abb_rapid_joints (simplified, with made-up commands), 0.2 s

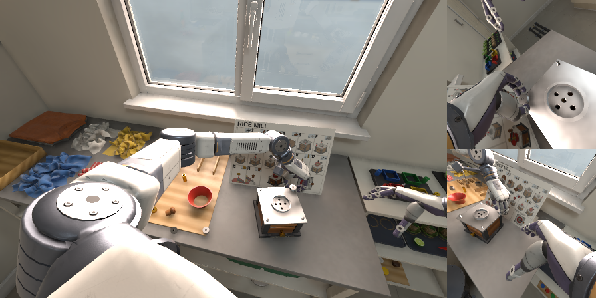R joints 54 21 -39 59 82 -78 -26, 632 -102 223, -34 26 -90, 61 79 0, 96, tips 15 -12 123, 21 106 124, 4 106 125, -13 107 122, -28 104 102. L joints 57 37 -72 73 88 -48 -38, 618 153 130, 0 0 -100, -48 88 0, 29, tips 15 -26 124, 24 -70 125, 6 -69 125, -10 -41 66, -22 -39 59. Torso joints 888. Base. Camera 111 56 754, 53 49 -69, 68 -74 0
T_ROB_R: MoveAbsJ [54.0,20.7,-38.9,58.8,81.9,-78.3,-26.1], v10, fine, tool0;
T_ROB_R: g_MoveTo 96.0;
T_ROB_R: Set_thumb [15.0,-12.1,123.1];
T_ROB_R: Set_index [21.1,105.7,124.2];
T_ROB_R: Set_middle [4.0,106.4,125.3];
T_ROB_R: Set_ring [-12.5,106.7,121.6];
T_ROB_R: Set_little [-28.1,104.4,102.2];
T_ROB_L: MoveAbsJ [57.1,36.6,-72.0,72.7,87.9,-48.2,-37.5], v10, fine, tool0;
T_ROB_L: g_MoveTo 28.8;
T_ROB_L: Set_thumb [15.3,-25.7,123.5];
T_ROB_L: Set_index [23.6,-69.7,125.1];
T_ROB_L: Set_middle [6.0,-69.3,124.5];
T_ROB_L: Set_ring [-10.0,-40.6,65.7];
T_ROB_L: Set_little [-21.6,-38.8,59.4];
Set_torso [888.0];
Set_base [0.0,0.0,0.0];

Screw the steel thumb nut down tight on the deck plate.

T_ROB_R: MoveAbsJ [54.0,20.8,-38.9,59.0,81.9,-78.3,-26.0], v10, fine, tool0;
T_ROB_R: Set_thumb [14.9,-12.0,123.1];
T_ROB_R: Set_index [21.1,105.6,124.3];
T_ROB_R: Set_ring [-12.6,106.7,121.6];
T_ROB_R: Set_little [-28.2,104.3,102.2];
T_ROB_L: MoveAbsJ [56.6,38.2,-73.3,77.4,77.5,-44.0,-19.2], v100, fine, tool0;
T_ROB_L: g_MoveTo 21.9;
T_ROB_L: Set_thumb [15.8,-28.1,122.9];
T_ROB_L: Set_index [23.6,-67.6,124.6];
T_ROB_L: Set_middle [6.1,-67.5,124.4];
T_ROB_L: Set_ring [-10.1,-40.7,65.8];
T_ROB_L: Set_little [-21.5,-38.8,58.9];
Set_base [0.0,-0.1,0.0];
